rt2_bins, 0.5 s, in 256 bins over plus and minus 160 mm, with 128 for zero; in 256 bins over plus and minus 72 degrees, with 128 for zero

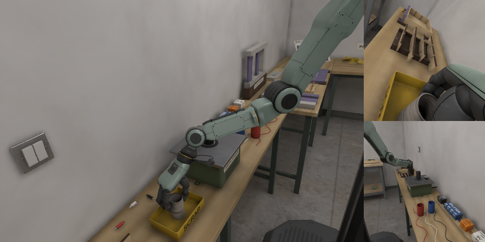R 508 481 851, 1 1 -100, 36 93 1, 49, tips 19 21 149, 31 89 150, 8 88 150, -13 52 68. Camera 82 964 1507, 53 -72 -44, -83 -55 -9

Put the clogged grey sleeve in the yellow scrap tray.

0 128 128 128 128 128 128 108 127 119 128 128 138 128 128 137 128 128 126 133
